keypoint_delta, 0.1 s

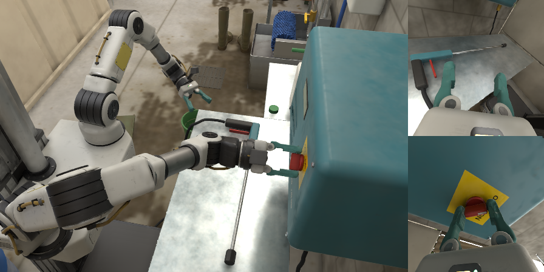R 200 569 470, 98 0 -19, 14 -70 70, 37. L -14 818 957, 59 33 -74, -77 -6 -64, 72. Camera 1000, 0 72 69, 100 0 0

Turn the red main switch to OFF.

R500502501499508490503492510 L500500500
